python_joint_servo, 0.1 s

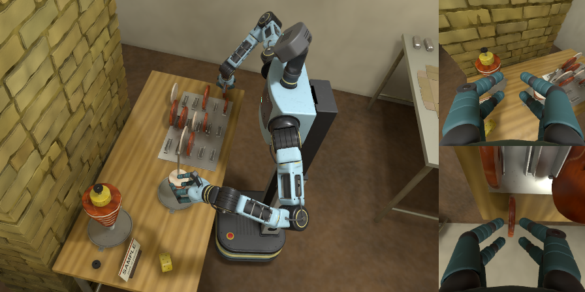R joints 58 97 -107 125 41 -72 57, 234 -497 126, -7 -47 -88, 99 -15 0, 23, tips 19 -20 131, 19 19 131, -19 19 131, -19 -19 131. L joints -19 51 48 120 97 -73 60, 451 386 441, 72 -49 -48, -57 -83 0, 26, tips 19 21 131, 19 -21 131, -19 -21 131, -19 21 131. Torso joints 851. Base. Camera 421 1056 1531, -8 -61 -78, -99 0 10
right.servo_j([1.014, 1.692, -1.868, 2.174, 0.709, -1.250, 0.998])
right.gripper.move(0.023)
right.move_thumb(0.019, -0.020, 0.131)
right.move_index(0.019, 0.019, 0.131)
right.move_middle(-0.019, 0.019, 0.131)
right.move_ring(-0.019, -0.019, 0.131)
left.servo_j([-0.336, 0.892, 0.844, 2.092, 1.691, -1.267, 1.046])
left.gripper.move(0.026)
left.move_thumb(0.019, 0.021, 0.131)
left.move_index(0.019, -0.021, 0.131)
left.move_middle(-0.019, -0.021, 0.131)
left.move_ring(-0.019, 0.021, 0.131)
torso.move(0.851)
base.move(0.000, 0.000, 0.000)

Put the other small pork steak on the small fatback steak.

right.servo_j([1.011, 1.748, -1.817, 2.230, 0.760, -1.249, 0.681])
right.gripper.move(0.022)
right.move_thumb(0.019, -0.019, 0.131)
right.move_middle(-0.019, 0.018, 0.131)
right.move_ring(-0.019, -0.018, 0.131)
